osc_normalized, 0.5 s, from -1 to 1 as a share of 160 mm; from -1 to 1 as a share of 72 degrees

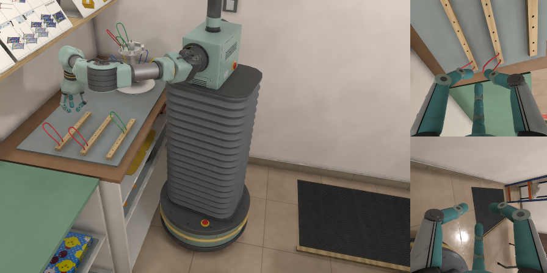R -90 -394 469, -63 -53 -57, -78 42 47, 45, tips 0 -31 147, 27 15 146, -27 16 147. L 476 426 970, 15 4 -99, -92 -36 -16, 24, tips 0 20 147, 17 -10 146, -18 -10 147. Base. Camera -494 1366 1781, 29 -75 -60, -92 -39 5

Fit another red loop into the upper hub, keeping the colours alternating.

[0.000, 0.000, 0.000, 0.000, 0.000, 0.000, 0.36, 0.000, 0.000, 0.000, 0.000, 0.000, 0.000, 0.000, 0.000, 0.000, 0.012, 0.111, -0.190, 0.000, -0.004, -0.050, 0.66, 0.000, 0.000, 0.000, 0.000, 0.000, 0.000, 0.000, 0.000, 0.000, 0.000, 0.000, 0.000]
